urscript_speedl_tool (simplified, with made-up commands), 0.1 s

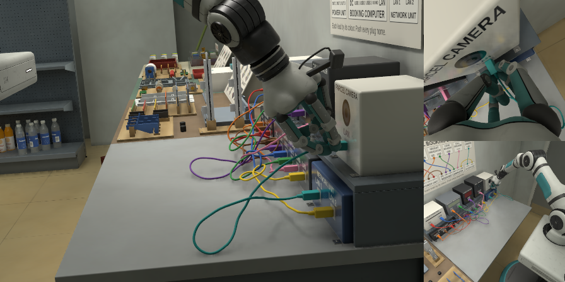R 177 235 935, 56 83 4, -83 56 -6, 22, tips 0 28 100, 13 -3 148, 9 11 146, -11 11 147, -14 -4 148. Base. Camera 379, -2 23 97, 100 7 0

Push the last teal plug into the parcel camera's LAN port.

speedl(in_tool([0.000, 0.000, 0.000, 0.00, 0.00, 0.00]), a=5)
rq_move(245)
set_thumb([0.000, 0.000, 0.000])
set_index([0.085, -0.054, 0.040])
set_middle([0.000, 0.000, 0.000])
set_ring([0.000, 0.000, 0.000])
set_little([-0.077, -0.059, 0.048])
set_base([0.000, 0.000, 0.00])
